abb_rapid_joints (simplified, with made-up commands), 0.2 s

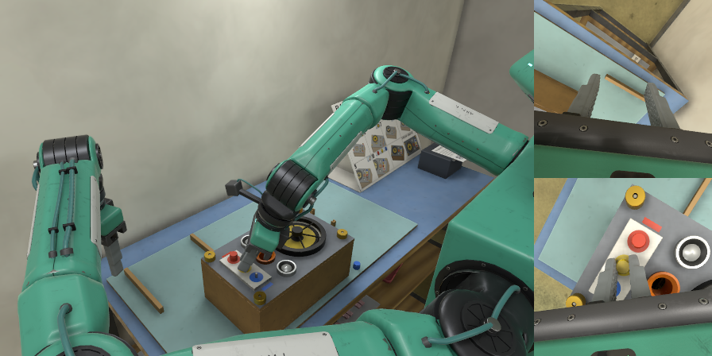R joints 107 -6 -99 97 -98 66 67, 482 230 155, 32 27 -91, 64 -77 0, 16. L joints 110 63 -100 88 99 -99 -42, 602 464 222, 0 -1 -100, 92 40 0, 56. Torso joints 546. Base. Camera 15 618 716, 62 -59 -51, -69 -72 0
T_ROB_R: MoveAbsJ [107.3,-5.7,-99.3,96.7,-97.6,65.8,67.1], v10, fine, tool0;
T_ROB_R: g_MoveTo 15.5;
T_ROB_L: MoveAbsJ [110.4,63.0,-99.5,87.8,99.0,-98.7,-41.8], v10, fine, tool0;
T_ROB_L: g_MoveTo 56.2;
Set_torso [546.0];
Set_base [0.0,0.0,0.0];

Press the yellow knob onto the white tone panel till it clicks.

T_ROB_R: MoveAbsJ [107.1,-6.3,-100.5,96.0,-97.4,64.9,67.0], v30, fine, tool0;
T_ROB_R: g_MoveTo 0.0;
T_ROB_L: MoveAbsJ [110.4,62.8,-99.5,87.5,99.1,-98.8,-42.0], v10, fine, tool0;
Set_torso [544.5];
Set_base [0.1,-0.1,0.0];
